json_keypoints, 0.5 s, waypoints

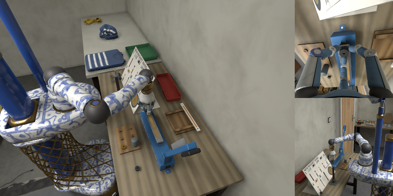R 486 -97 864, 0 -1 -100, 80 -60 1, 28, tips 0 -21 147, 19 12 147, -19 11 146. Base. Camera 292 -781 1642, 20 69 -69, 95 -30 -2
{"arm": {"points": [485.4, -95.9, 983.7, 466.5, -83.1, 863.5, 504.7, -111.6, 863.9], "thumb": [0.0, -21.3, 146.6], "index": [18.8, 12.2, 147.0], "middle": [-19.0, 10.7, 145.8]}, "base": [0.0, 0.0, 0.000]}

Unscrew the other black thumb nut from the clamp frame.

{"arm": {"points": [485.4, -96.6, 983.5, 474.8, -100.4, 863.6, 496.2, -94.8, 863.5], "thumb": [0.0, 4.6, 131.4], "index": [-14.0, -8.4, 122.9], "middle": [12.0, -7.0, 124.5]}, "base": [0.0, -0.1, 0.000]}
